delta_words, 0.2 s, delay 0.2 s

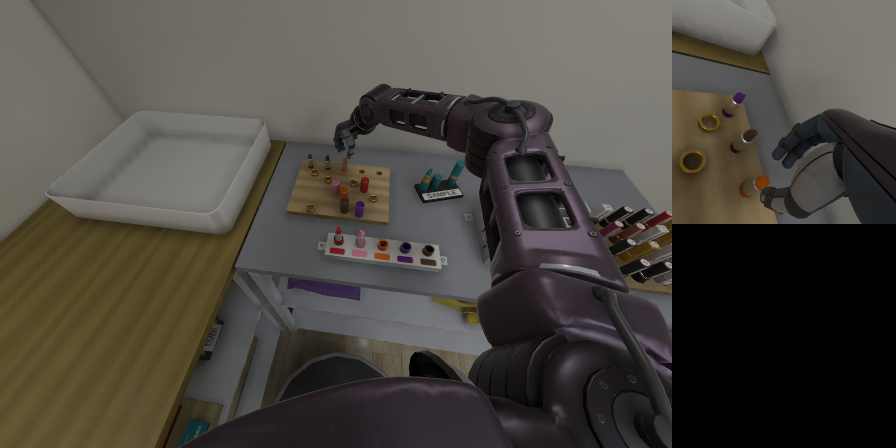R 26 440 571, 0 100 0, -54 0 84, 26, tips 12 20 104, 20 58 105, 6 59 105, -8 34 55, -18 33 50. Head -14 54. Camera 528, 0 81 58, 100 0 0

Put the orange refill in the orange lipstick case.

R right 1 down 3 away 2 tipaway 0t500499500i500500500r500500500l500500500
